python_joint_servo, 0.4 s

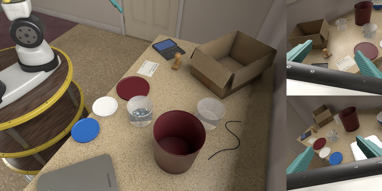R joints 30 3 -7 121 64 76 67, 503 -205 278, 49 78 -38, 77 -59 -22, 110. L joints 51 -5 -17 123 67 65 32, 421 448 278, 86 -20 -46, -42 -81 -42, 110. Camera 904 -178 576, -38 55 -74, 83 56 -2
right.servo_j([0.525, 0.046, -0.128, 2.116, 1.108, 1.330, 1.169])
right.gripper.move(0.110)
left.servo_j([0.899, -0.096, -0.298, 2.149, 1.164, 1.143, 0.554])
left.gripper.move(0.110)

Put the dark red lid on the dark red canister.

right.servo_j([0.524, 0.046, -0.128, 2.114, 1.108, 1.329, 1.172])
left.servo_j([0.881, -0.091, -0.279, 2.174, 1.169, 1.109, 0.557])
left.gripper.move(0.092)
